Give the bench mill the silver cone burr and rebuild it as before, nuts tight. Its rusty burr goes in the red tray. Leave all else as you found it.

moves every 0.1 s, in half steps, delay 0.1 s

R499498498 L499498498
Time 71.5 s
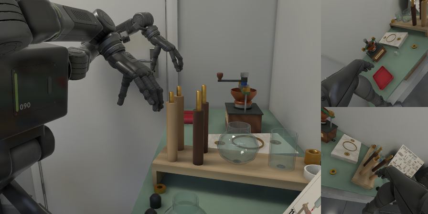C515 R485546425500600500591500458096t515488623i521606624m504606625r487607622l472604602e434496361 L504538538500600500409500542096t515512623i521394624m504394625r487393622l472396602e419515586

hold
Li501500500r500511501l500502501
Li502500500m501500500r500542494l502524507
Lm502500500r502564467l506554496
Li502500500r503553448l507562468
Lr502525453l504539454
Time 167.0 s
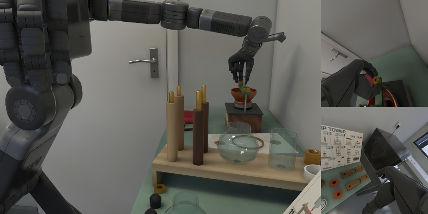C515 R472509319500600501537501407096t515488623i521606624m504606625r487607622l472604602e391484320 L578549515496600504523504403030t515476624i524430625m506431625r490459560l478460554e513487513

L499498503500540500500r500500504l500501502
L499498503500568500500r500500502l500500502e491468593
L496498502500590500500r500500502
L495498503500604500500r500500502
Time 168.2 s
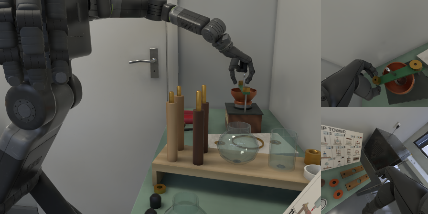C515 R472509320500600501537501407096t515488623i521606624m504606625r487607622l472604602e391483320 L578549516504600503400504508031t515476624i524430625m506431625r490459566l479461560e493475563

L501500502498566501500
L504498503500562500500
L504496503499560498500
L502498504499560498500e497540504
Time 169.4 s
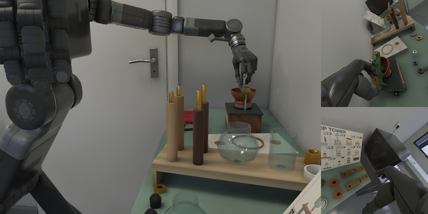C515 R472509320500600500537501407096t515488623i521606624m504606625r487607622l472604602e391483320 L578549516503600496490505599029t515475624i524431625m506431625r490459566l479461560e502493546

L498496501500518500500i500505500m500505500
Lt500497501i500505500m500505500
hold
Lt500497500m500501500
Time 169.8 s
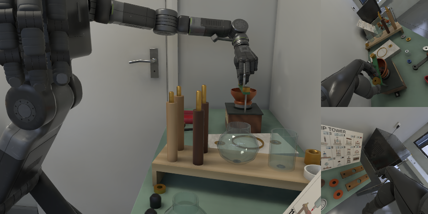C515 R472509320500600501537501407096t515488623i521606624m504606625r487607622l472604602e391483320 L578549516503600495498505600020t515472625i524438626m506436626r490459566l479461560e505492542

L499498503502488499500t501496499i499502499m500503499
L499500503502464499500t501486496i499507498m500508497r500500498l500499498
L499500503502438499500t502481494i498509497m500511496r500500497l501500497
L499496503499416498500t501484495i499508498m499509496e435482602
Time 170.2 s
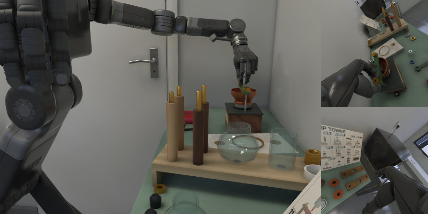C515 R472509319500600501537501407096t515488623i521606624m504606625r487607622l472604602e391483320 L578549516504600497479503598017t515469624i524439625m507437626r490459565l479461558e499493552

L499496503499404498500t501484495m499510496r500500497l501500497e441452590
L496498502497410499500t501482494i498509497r500500497e458434564
Re504504500 L498498501497422499500t501483494l500500498
L498498501499432498500t501484495r500500497l500500498
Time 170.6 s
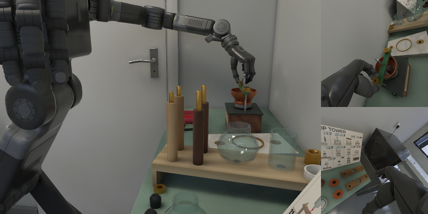C515 R472509320500600501537501407096t515488623i521606624m504606625r487607622l472604602e391483320 L578549516505600499429504571016t515469624i524439625m506437626r490460561l479461555e491484564

L498498501500436500500t501485495i499508497l500500498e495456509
L498498501500438500500
L498498501500438500500r500499497l500499498
L498498501500436500500e512480488
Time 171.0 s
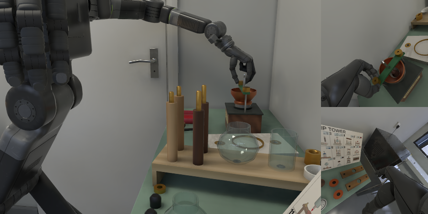C515 R472509320500600501537501407096t515488623i521606624m504606625r487607622l472604602e391484320 L578549516505600501407504537016t515469624i524439625m506437626r490460559l479460553e491477565

L498498501500432500500
L498498501501418502500
L498498501503402501500t502484495i498509497m500511495r499499499l500499499
L500498500503386501500e553504430
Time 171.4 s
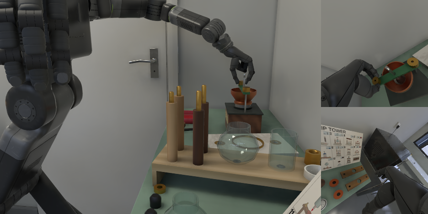C515 R472509320500600500537501407096t515488623i521606624m504606625r487607622l472604602e391484320 L578549516503600503401504486016t515468624i524439625m506437626r490459557l479459552e495476560

L500498500502378499500
L500498500502374499500
L498498501503374501500e556520389
L498498501501380502500
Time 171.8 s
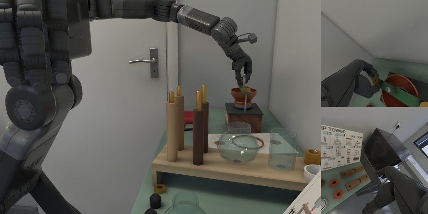C515 R472509320500600501537501407096t515488623i521606624m504606625r487607622l472604602e391484320 L579549516501600505440505420016t515469624i524439625m507437625r490458556l478459551e506479543

L499498503501386502500t501485495i499508497m499510496r500499499
L498498501501398502500t501484495
L498498501501410502500t500489497i499506499m499507497
L496498502500432500500t500494499i499503500m500504499
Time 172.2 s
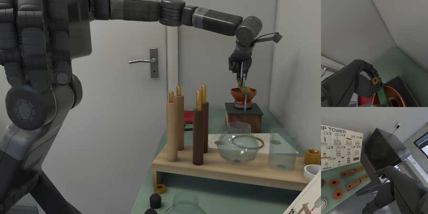C515 R473509320500600500537501407096t515488623i521606624m504606625r487607622l472604602e391484320 L579549516496600504505504400016t515469624i524439625m506437625r490457556l478459551e512485522

L496498502500462500500t501500500i499500500m501500500r500501500
L496500502500486500500t500501500i500499499m501499500
Lt500501499i500499499m500498499
Lt499502500i500498500
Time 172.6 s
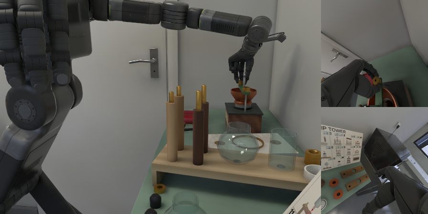C515 R472509320500600501537501407096t515488623i521606624m504606625r487607622l472604602e391484320 L578549516496600504523505403020t516471624i524437625m507436625r490458556l478459551e513487514

Lt499503500i500498500m500497500
Lt499505500i499494500m500495500r500501502l500500502
L501498502500506500500i499493500r500501506l500501503
L501498502500526500500i499496500r500501505l501502506e496482542
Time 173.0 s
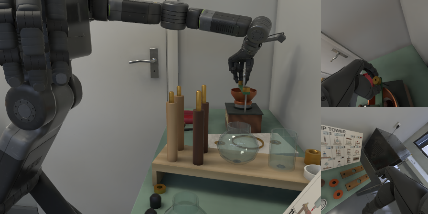C515 R472509319500600501537501407096t515488623i521606624m504606625r487607622l472604602e391484320 L578549515496600504522505402029t515475624i524431625m506431625r490459558l478459552e513487514

L499496503500552500500i500499500l500501503
L497496504500580500500r500499504
L495498504498598501500l500500502
L496498502497612499500e465462618
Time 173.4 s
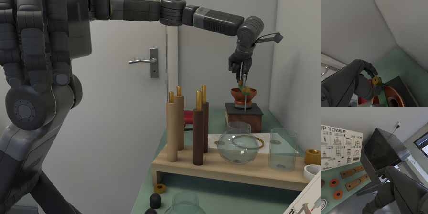C515 R472509320500600501537501407096t515488623i521606624m504606625r487607622l472604602e391484320 L579549516498600506477505403031t515476624i524430625m506430625r490459564l478460556e510482531

L496498500497620499500r500500502
L496498500498624501500l500500502
L496500500498624501500r500501501e440484606
L496498502500622500500r500501501
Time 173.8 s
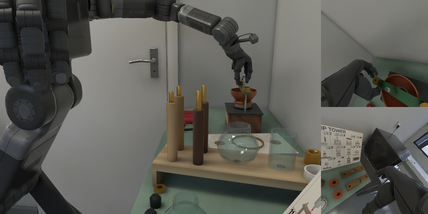C515 R472509320500600501537501407096t515488623i521606624m504606625r487607622l472604602e391484320 L578549516501600505414504449031t515476624i524430625m506430625r490459566l478460559e501477552

L497498504499616498500l501500501
Re500498500 L499500503499604498500e459490553
L501498502497584499500
L503496501497568499500
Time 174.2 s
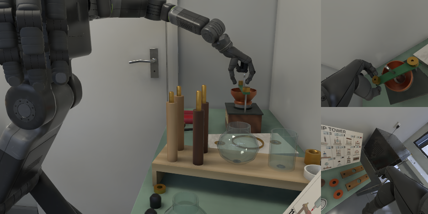C515 R472509320500600501537501407096t515488623i521606624m504606625r487607622l472604602e391483320 L578549516505600503401504515031t515476624i524430625m506430625r490460566l479460560e493475563

L502498504498560501500
L502498504500560500500
L502498504500560500500
L502498504500560500500e498544501
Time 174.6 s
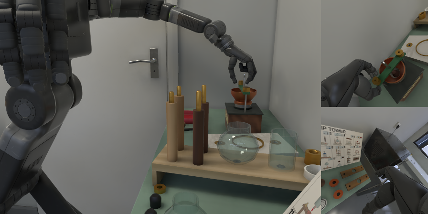C515 R472509320500600501537501407096t515488623i521606624m504606625r487607622l472604602e391483320 L578549516505600501414504551031t515476624i524430625m506430625r490460566l479460560e491476565

L501500502500562500500e500560496
L501500502500566500500e508570483
L501500502500580500500e526568461
L501500502500592500500
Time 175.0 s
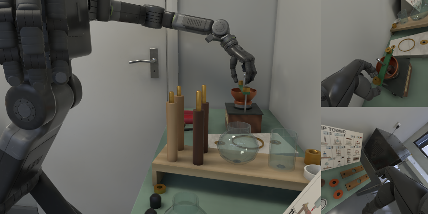C515 R472509320500600500537500407096t515488623i521606624m504606625r487607622l472604602e391483320 L578549516504600499444503583031t515476624i524430625m506430625r490460566l479460560e493488562

L500500500499592498500
L502498499499582498500
L500498500500558500500t500495500i500504500m500504500
L498498501500532500500t500491500
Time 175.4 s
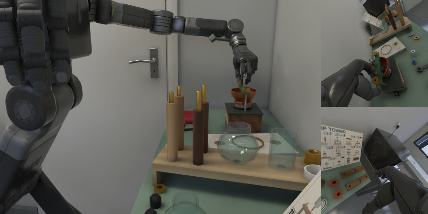C515 R472509320500600500537501407096t515488623i521606624m504606625r487607622l472604602e391484320 L579549516503600495493505600030t515476624i524431625m506431625r490460566l479460560e503492545

Lt500497500i500504500m500504500
Lt500502500i500504500m500504500
Li500504500m500504500
Lt500501500i500502500m500502500
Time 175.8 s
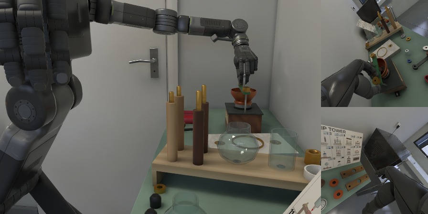C515 R472509320500600500537501407096t515488623i521606624m504606625r487607622l472604602e391484320 L578549516503600495498505600023t515474624i524436625m506436625r490460566l479460560e505492543

L501498502500482500500t501492499i499502499m500502499r500500499l500500499
L501498502500458500500t502481496i499506498m499507497r500500497l500500497
L497498504500432500500t503473491i498511496m499511495
L498496501500414500500i498512496r500500497e437478596
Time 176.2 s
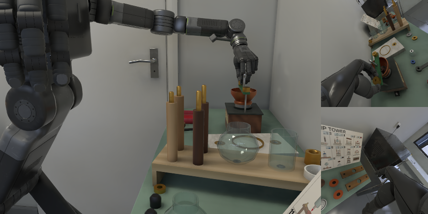C515 R472509320500600501537501407096t515488623i521606624m504606625r487607622l472604602e391484320 L579549516504600497476504597017t516469624i523437625m506437624r490460564l479460557e499493553

L497496499499406498500t502475491i498514496m500513495r500500497l501499498e446446583
L497496499499412498500i498515495r500500497l501499498
L497498499497424499500r500500497l501499498e478444533
Re500498500 L499498498498434501500t502476491i498514495r500500497l500500498
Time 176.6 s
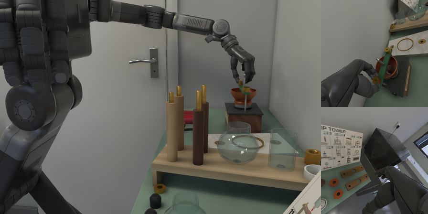C515 R472509320500600501537501407096t515488623i521606624m504606625r487607622l472604602e391484320 L578549516505600500428504569016t515468624i523437625m506437625r490460561l479459555e491483565

L499498498500438500500t502479492i498513496m499512495l500500498
L498498496500438500500t502480493i498512496m499511495r500499497l500500498e504466498
L497498499500436500500t502481493i498511496m499510495l500500498
L499498498500436500500t502482494m500510496l500499498
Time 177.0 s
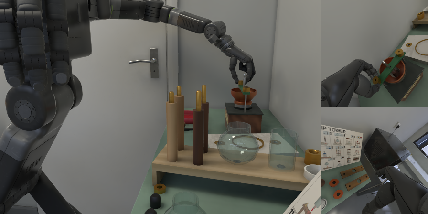C515 R472509320500600500537501407096t515488623i521606624m504606625r487607622l472604602e391484320 L578549516505600501406504535016t515468624i523437625m506437625r490459558l479459552e491476565

L499498498500432500500r499499499e516490482
L499498498500414500500t502481493m500511495
L501498497500396500500r500499499
L501498497502384499500e554506428
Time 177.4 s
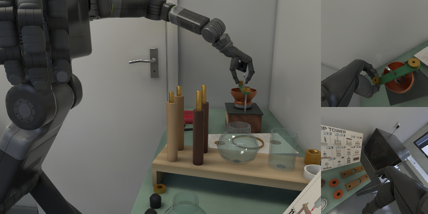C515 R472509320500600500537501407096t515488623i521606624m504606625r487607622l472604602e391483320 L578549516504600503402504483016t515469624i523437625m506437625r490458557l478458551e495476560

L502498499503378501500t503478492i498512496m499512495r500498499
L502498499501374502500t503476491i498513496
L502498499501374502500m499512495e558522384
L503498501501378502500
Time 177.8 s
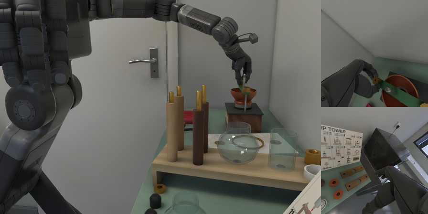C515 R472509319500600501537501407096t515488623i521606624m504606625r487607622l472604602e391483320 L578549516500600505443504418016t515469624i523438625m506438625r490457556l478458551e506479542

L501498502501386502500m500511495
L501500502501396502500t503477491i499511496
L499500503501410502500t503480493i499509497m500509496
L498500501501436502500t502491498i500504499m500504499
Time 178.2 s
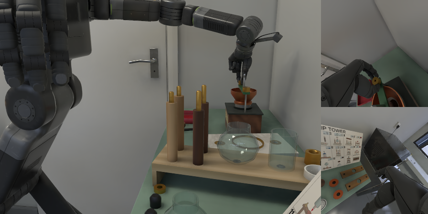C515 R472509319500600501537501407096t515488623i521606624m504606625r487607622l472604602e391483320 L579549516497600505506505400016t513469624i523439625m506438625r490457556l478458551e512485521

L496500500499464503500t501500500i500499500m499500500
Lt501501500i499498500m500499500
L496500500498496501500t501501500i499498500
Lt501502500i499498500m500498500
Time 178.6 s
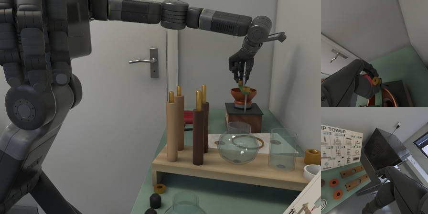C515 R472509320500600501537501407096t515488623i521606624m504606625r487607622l472604602e391483320 L579549516496600504522505402020t513471624i523436625m506436625r490457556l478458551e513487513

Lt501504500i500496500m500497500
Lt501506500i501494500m500494500r500502504l500500503
Lt501504500m501496500r500501503l500501503
Lr500502507l501502506
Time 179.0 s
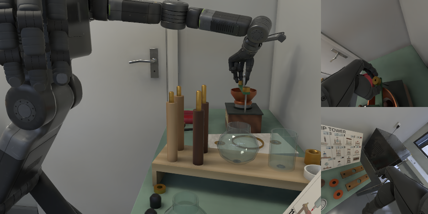C515 R472509319500600501537501407096t515488623i521606624m504606625r487607622l472604602e391483320 L579549515496600504522504403031t514476624i523431625m506431625r490458559l478459553e513487514

L499498503500518500500r500501504l500501504
L499498503500544500500r500500504e498476565
L500498504500572500500r500500502l500500502
L495500504498594501500r500500502
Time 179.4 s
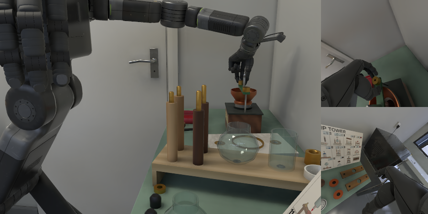C515 R472509319500600501537501407096t515488623i521606624m504606625r487607622l472604602e391483320 L579549515497600505498505400032t515477624i524430625m506431625r490459563l478460557e512483524

L495498503498610501500r500500502
L494498501498618501500t500499500r500500502l500500501e455464621
L496498500500622500500r500501501
L496498500497622499500r500501501
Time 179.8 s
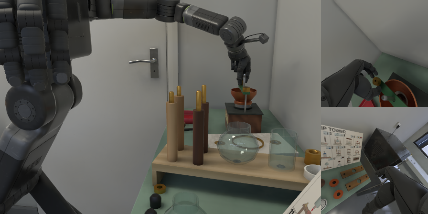C515 R472509320500600501537501407096t515488623i521606624m504606625r487607622l472604602e391483320 L578549516500600506431504428031t515476624i524430625m506431625r490459566l478460559e505477546

L496498500497622499500l501501501e442492596
L496498502497618499500
L499498503500608500500e455486559
L499498503500590500500
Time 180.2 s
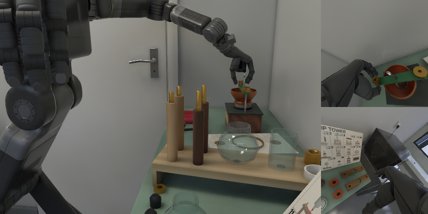C515 R472509320500600501537501407096t515488623i521606624m504606625r487607622l472604602e391484320 L578549516504600504400504497031t515476624i524430625m506431625r490460566l479461560e494476562

Re500498500 L501498502497574499500e483486519
L501500502497564499500
L504498503497560499500
L504498503500560500500
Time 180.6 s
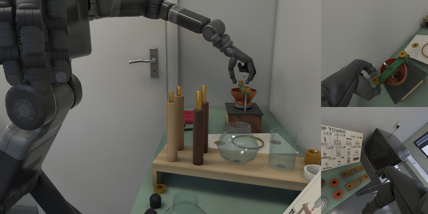C515 R472509320500600501537501407096t515488623i521606624m504606625r487607622l472604602e391483320 L578549516505600501409504541031t515476624i524430625m506431625r490460566l479461560e491474565

L502498504500560500500e497548504
L502498504500562500500e499562498
L499500503500566500500e507568488
L501498502500576500500e519568466
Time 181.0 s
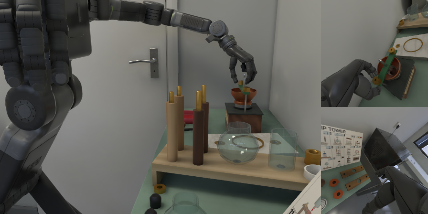C515 R472509320500600501537501407096t515488623i521606624m504606625r487607622l472604602e391484320 L578549516505600499432504573031t515476624i524430625m506431625r490460566l479461560e492484564

L501500502500588500500
L501502502500592500500
L502500499499586498500
L499498498499564498500t500496500i500504500m500505500
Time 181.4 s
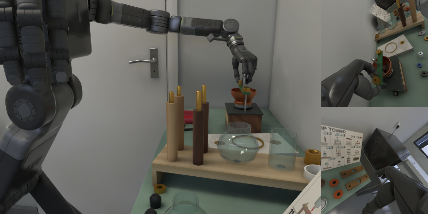C515 R472509320500600500537501407096t515488623i521606624m504606625r487607622l472604602e391483320 L578549516504600496482504598031t515476624i524430625m506431625r490460566l479461560e500492550

L497496499500536500500
L497496504500514500500i500504500m500505500
Lt500497500i500504500m500505500
Lt500502500i500504500
